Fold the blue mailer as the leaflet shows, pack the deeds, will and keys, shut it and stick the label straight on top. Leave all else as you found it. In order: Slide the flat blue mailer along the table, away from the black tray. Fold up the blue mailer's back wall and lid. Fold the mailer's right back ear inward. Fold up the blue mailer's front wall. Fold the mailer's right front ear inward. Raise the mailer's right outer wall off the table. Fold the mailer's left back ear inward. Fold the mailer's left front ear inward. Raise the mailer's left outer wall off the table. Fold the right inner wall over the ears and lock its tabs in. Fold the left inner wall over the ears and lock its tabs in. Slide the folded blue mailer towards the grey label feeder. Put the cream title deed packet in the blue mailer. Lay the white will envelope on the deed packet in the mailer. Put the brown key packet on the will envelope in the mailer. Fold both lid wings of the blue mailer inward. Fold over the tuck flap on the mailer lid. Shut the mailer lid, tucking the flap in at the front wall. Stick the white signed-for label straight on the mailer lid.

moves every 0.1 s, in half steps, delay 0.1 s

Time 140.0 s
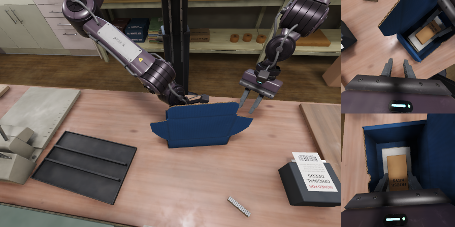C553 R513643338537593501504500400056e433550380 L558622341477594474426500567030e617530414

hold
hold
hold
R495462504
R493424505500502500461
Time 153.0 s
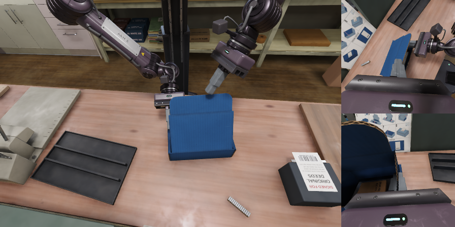C553 R491627326501541409400503500002e430539376 L518591335451583473478518596000e603505401

L456512505502532492500
L474526517502520497500
L490540529501508503500
L501548531499502509500
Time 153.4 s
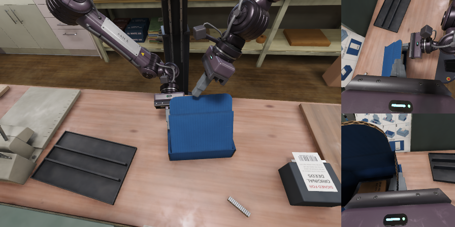C553 R490627326501541409400503500002e430539376 L510595337450585484497517599000e597507397

L505554524499500513500e514538503
L506556513499500513500e512540502
L503554502499502513500
L502548492499502513500
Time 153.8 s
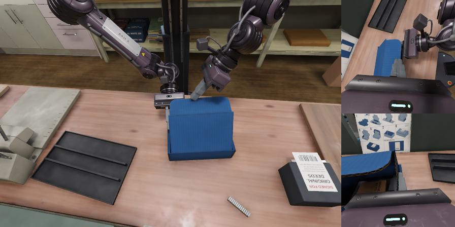C553 R491627326501540408400503500002e431539376 L510606342441580485497517598000e601515398

L503540483499500513500
L504530477499500513500
L503524471498502515500
L504518465498500515500
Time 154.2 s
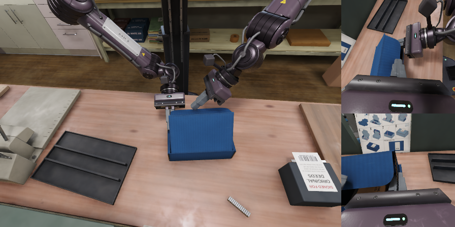C553 R491627326501540409400502500002e430539376 L511614338433573486498517599000e600523398

L504510465499500513500
L503498483508500514500
L503488506519498515500
L503484518522498517500
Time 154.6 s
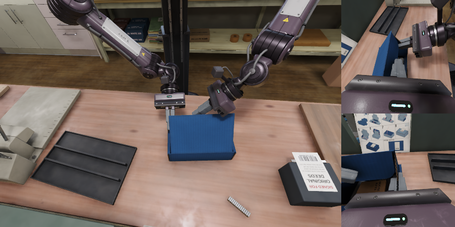C553 R491627326500541409400502501002e430539376 L511616333426566489498514599000e598528397

R501500505499498497512 L505482519524498518500
L505482519525500517500
L505484519523500516500
L502490513516498509500
